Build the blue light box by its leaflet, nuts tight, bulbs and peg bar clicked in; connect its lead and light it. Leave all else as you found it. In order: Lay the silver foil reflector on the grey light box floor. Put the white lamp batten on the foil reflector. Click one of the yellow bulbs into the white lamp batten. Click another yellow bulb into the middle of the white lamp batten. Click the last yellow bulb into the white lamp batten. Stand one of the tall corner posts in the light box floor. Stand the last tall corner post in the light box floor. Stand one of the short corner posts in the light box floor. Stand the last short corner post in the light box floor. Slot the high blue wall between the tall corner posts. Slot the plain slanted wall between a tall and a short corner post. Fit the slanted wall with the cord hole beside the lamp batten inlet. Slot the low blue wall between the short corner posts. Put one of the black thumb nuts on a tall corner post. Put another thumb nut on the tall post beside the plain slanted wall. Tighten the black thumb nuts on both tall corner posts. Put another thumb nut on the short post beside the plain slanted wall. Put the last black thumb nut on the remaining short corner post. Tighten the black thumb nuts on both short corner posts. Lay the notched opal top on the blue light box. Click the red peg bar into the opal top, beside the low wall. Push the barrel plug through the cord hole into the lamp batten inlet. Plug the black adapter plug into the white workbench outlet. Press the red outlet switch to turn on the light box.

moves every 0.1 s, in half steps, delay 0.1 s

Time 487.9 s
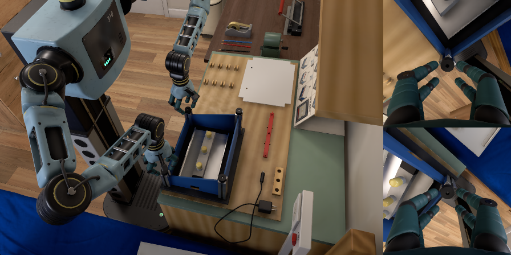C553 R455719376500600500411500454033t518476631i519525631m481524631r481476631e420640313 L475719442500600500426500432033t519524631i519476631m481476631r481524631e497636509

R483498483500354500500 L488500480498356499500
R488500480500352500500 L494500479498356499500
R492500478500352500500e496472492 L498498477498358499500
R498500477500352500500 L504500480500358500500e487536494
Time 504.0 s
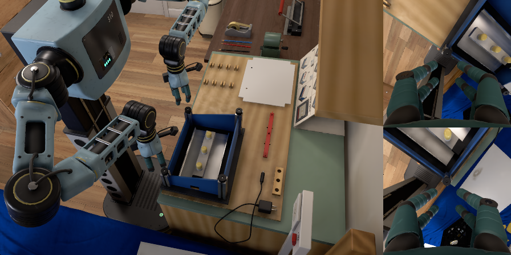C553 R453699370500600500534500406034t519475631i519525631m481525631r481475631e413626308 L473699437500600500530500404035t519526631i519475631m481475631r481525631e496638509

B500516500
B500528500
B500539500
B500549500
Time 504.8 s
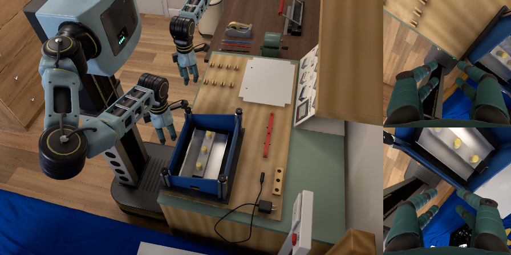C553 R462699398500600500534500406034t519475631i519525631m481525631r481475631e422626336 L481699465500600500530500404035t519526631i519475631m481475631r481525631e504638538

B500562500
B500558500
B500551500
B500542500
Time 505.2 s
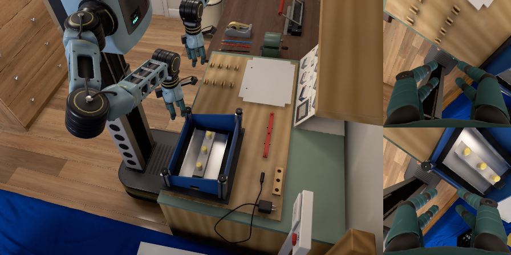C553 R469699423500600500534500406034t519475631i519525631m481525631r481475631e429626361 L489699491500600500530500404035t519526631i519475631m481475631r481525631e512638562

B500532500
B500521500
B500510500
hold
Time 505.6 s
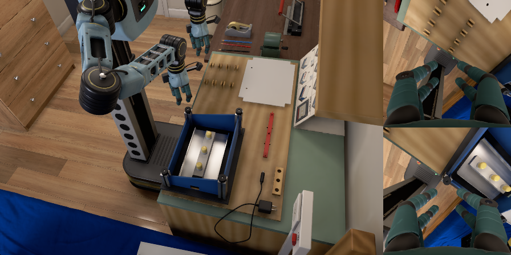C553 R474699438500600499534500406034t519475631i519525631m481525631r481475631e433626375 L493699505500600500530500404035t519526631i519475631m481475631r481525631e516638576

L495498496
hold
hold
hold
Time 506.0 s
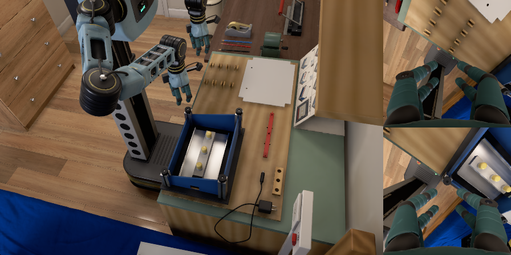C553 R473699437500600500534500406034t519475631i519525631m481525631r481475631e433626376 L493699504500600500530500404035t519526631i519475631m481475631r481525631e516638577

hold
hold
hold
hold
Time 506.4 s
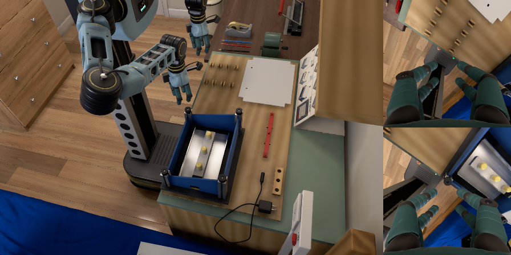C553 R473699438500600500534500406034t519475631i519525631m481525631r481475631e433626376 L493699505500600500530500404035t519526631i519475631m481475631r481525631e516638577

hold
R500500503
Re503504500 Le500504500
hold
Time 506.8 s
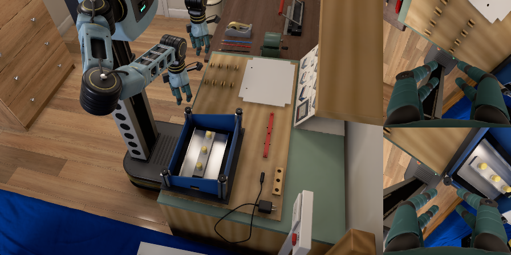C553 R474699437500600500534500406034t519475631i519525631m481525631r481475631e433626376 L493699505500600500530500404035t519526631i519475631m481475631r481525631e516638577

hold
hold
hold
R509472502502508501500t500488500i500512500m500512500r500488500 L503472503498504499500t500512501i500488501m500487500r500513500
R521450506503518503500t500476500i500524500m500524500r500476500 L513450506498506499500t500524501i500476501m500475500r500525500
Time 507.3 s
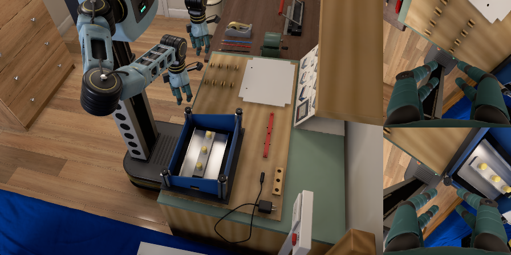C553 R474699437500600500534500406035t519474631i519525631m481525631r481475631e433626376 L493699505500600500530500404035t519526631i519475631m481475631r481525631e516639577

R552448519509532502500t500477500i500523500m500524500r500477500 L550450512496512499500t500522500i500477500m500476500r500523500
R587466532512544502500 L586468521496516499500m500485499r500515499
R615486542514556501500m500507499 L615486530494522498500i500493499
R630494547516562500500 L627494531493524499500
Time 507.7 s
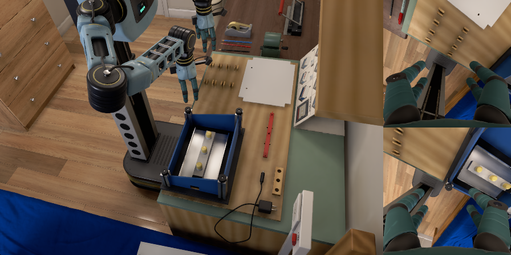C553 R483692440499600505515505401082t519450631i519549632m481549631r481452631e438624377 L502692506500600498523498403082t519550631i519452631m481451631r481549631e516634581

R631498548517562498500 L628498532491528498500
R630498547515556497500r500499500e582508541 L628498532491528498500
R628500545512544494500e585508551 L627498531491530498500
R628498545509530495500e585504557 L627498531491530498500
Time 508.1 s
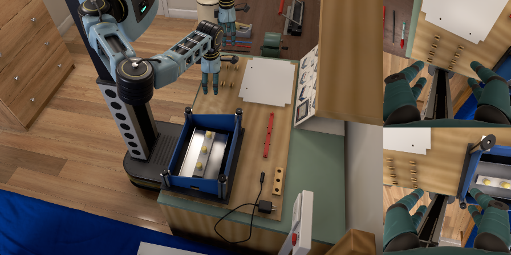C553 R505692448501599513482513403085t519449631i519550631m481550631r481450631e453626383 L524692511499600494507494400084t519550631i519450631m481450631r481550631e513631590

R628500545504518495500 L628498532491530498500
R630500547 L630498531491530498500
R630498547 L630498531491530498500
R630498547 L627500528491528498500
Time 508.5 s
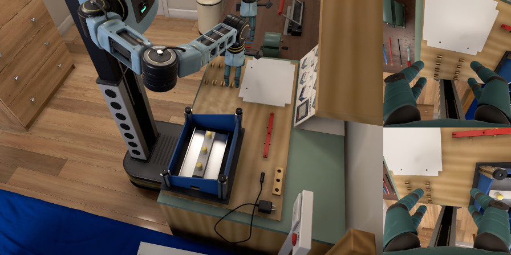C553 R527692456503599516472516405085t519449631i519550631m481550631r481450631e468627393 L545692516497599489490489401084t519550631i519450631m481450631r481550631e512630591

R628500545 L624498529491524498500
R624502541 L618500526494522498500
R609506537 L603506522496516499500
R590512532 L581514517497512497500
